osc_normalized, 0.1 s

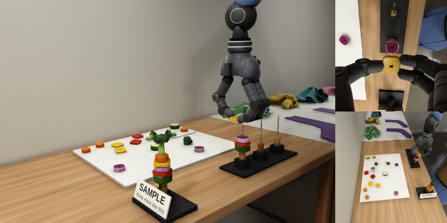R 553 -116 148, 2 -1 -100, -94 35 -2, 26, tips 0 -25 158, 15 24 160, -15 24 160. Camera 291 642 349, 52 -82 -21, -85 -53 -4

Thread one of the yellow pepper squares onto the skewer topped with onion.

[-0.016, -0.045, -0.013, 0.000, 0.000, 0.000, 0.85, 0.000, 0.000, 0.000, 0.000, 0.000, 0.000, 0.000, 0.000, 0.000]
